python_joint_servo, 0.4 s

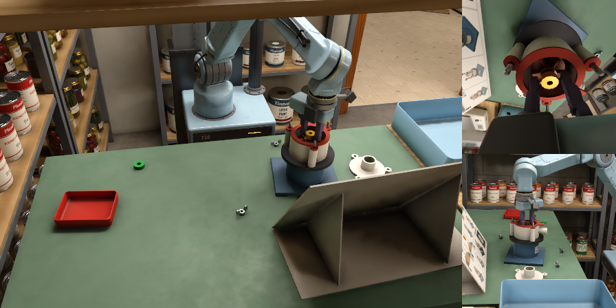R joints -14 34 7 74 -29 86 52, 611 180 146, 0 -1 -100, -83 -56 0, 32. Torso joints 423. Base. Camera 1390 -173 721, -78 14 -61, 17 98 1
arm.servo_j([-0.248, 0.597, 0.120, 1.283, -0.514, 1.506, 0.910])
arm.gripper.move(0.032)
torso.move(0.423)
base.move(0.000, 0.000, 0.000)

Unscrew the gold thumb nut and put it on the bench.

arm.servo_j([-0.332, 0.587, -0.062, 1.296, -0.406, 1.493, 1.703])
